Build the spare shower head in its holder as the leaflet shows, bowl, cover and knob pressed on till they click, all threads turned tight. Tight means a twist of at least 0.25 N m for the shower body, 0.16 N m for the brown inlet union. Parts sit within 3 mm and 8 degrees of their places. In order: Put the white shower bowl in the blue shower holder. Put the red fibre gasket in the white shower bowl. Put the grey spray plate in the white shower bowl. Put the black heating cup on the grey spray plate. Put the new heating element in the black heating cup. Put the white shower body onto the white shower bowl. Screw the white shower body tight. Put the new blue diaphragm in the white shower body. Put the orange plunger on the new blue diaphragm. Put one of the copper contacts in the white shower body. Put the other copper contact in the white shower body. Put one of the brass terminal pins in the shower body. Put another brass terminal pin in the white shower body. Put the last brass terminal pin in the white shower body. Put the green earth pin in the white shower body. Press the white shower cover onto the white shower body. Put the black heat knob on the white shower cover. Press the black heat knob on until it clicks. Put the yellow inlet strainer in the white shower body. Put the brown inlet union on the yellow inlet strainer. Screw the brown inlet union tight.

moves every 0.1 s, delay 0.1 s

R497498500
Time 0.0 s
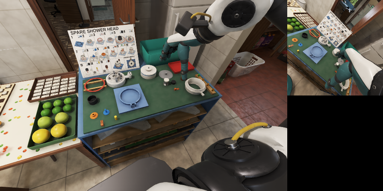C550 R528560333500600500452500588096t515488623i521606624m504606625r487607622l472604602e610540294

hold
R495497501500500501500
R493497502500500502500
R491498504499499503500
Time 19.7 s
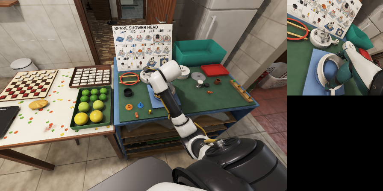C550 R533623371500600500526500597096t515486622i521607624m504607625r487604622l472600605e557623291

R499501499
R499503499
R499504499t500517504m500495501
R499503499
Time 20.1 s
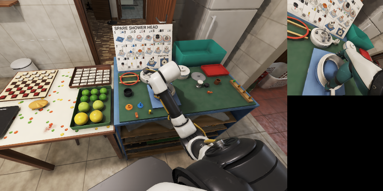C550 R533624371501600500525500597096t515486622i521607624m504607625r487604622l472600604e556624290

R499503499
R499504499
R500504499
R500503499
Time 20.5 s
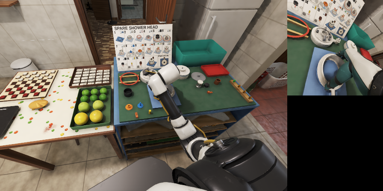C550 R533627371501600500525500597096t515486622i521607624m504606625r487603622l472600604e556624289

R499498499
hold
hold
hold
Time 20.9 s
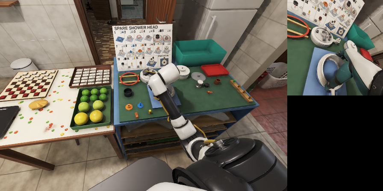C550 R533627371501600500525500597096t515485622i521607624m504606625r487603622l472600604e556624289

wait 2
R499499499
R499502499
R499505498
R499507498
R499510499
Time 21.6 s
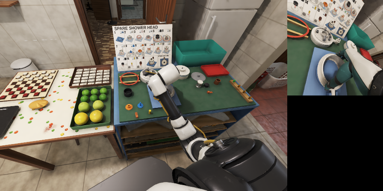C550 R533627371501600501525499597096t515485622i521607624m504607625r487603622l472600604e556625289

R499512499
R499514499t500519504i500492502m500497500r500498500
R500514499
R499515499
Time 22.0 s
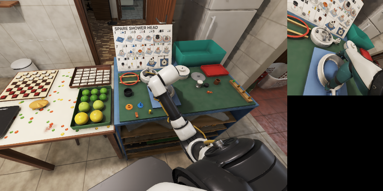C550 R533628372501600502525498597096t515485622i520607624m503606624r487604622l472600604e557625289

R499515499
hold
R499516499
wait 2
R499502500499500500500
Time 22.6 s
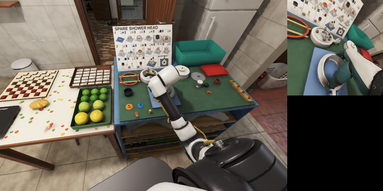C550 R533628372501600502525497597096t514485622i521607623m503607624r487604621l472600604e557625289

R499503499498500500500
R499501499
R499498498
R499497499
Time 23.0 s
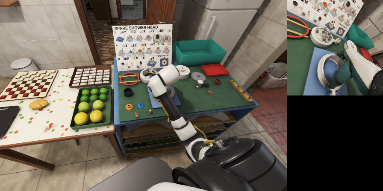C550 R533627371501600501525498597096t515485622i521607624m503607624r487604621l472600604e557625288

R499496499
hold
R499496499
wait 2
Rt500509502i500496501m500498500r500499500
R499495499t500499500i500501500m500499500r501500500l500501500
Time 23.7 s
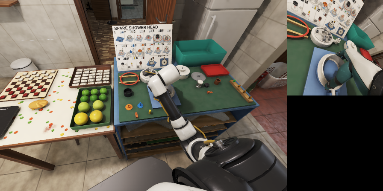C550 R533627371501600501525499597096t515486622i521607624m503607624r487604621l472600604e556625288

Rt500498499i500503499m500502499r500502500l500502499
R499494499t500496499i500505498m500505498r500504500l500503498
R500487498t500493497i500511494m500511494r500512495l501508495
R498477500499499500500t500486492i500520486m500518487r500521487l498520483
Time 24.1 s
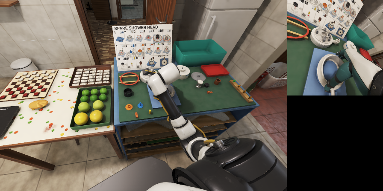C550 R533625371501600501525499597096t515483621i521610623m503610623r487607621l472602604e556624289

R491473509499497500500t501484489i500515489m501513490
R483475518500496500500t501489491i500509492m501509494
R476480528500493500500t500496496i500502497
R471487534501492499500t498500499
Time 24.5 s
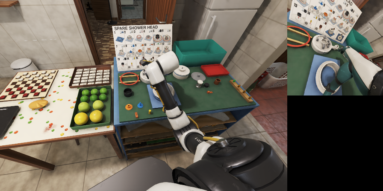C550 R528615377500600500520500598096t516467611i521626611m504626612r487627609l471619590e549621297

R467498531502498500500t499500499
R462508525503504500500
R458512520502507500500
R456512518502507500500
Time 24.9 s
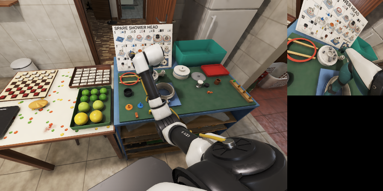C550 R513616390501600502519498598096t515467610i521626611m504627612r487627608l471620589e530616304

R455512517502507500500
R455511517501507500500
R455511518501506500500
R457513518501505500500
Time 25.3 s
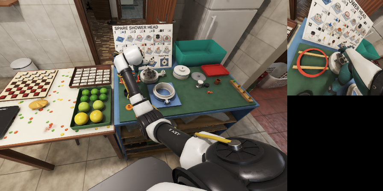C550 R494621398501600502529498596096t515467610i521626611m504627612r487627608l471620589e512610305

R463517515501505500500
R471520511501504500500
R484521505
R495519501
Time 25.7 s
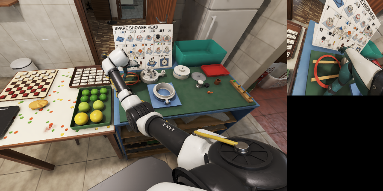C550 R480629404502600503535497594096t515467610i521626611m504627612r487627608l471620589e502600307

R500511499
hold
hold
R499499498
hold
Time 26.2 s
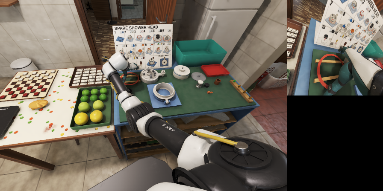C550 R479634405501600503535497594096t515467610i521626611m504627612r487627608l471620589e501601307

hold
R501498499
hold
hold
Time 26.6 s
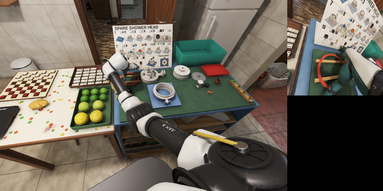C550 R479634405501600503535497594096t515467610i521626611m504627612r487627608l471620589e501601307

R500499498
hold
hold
R500501498
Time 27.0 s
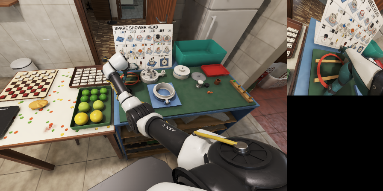C550 R480634405501600503535497594096t515467610i521626611m504627612r487627608l471620589e502601307

R500505498
R500508498501501500500
R501508499
R500507499
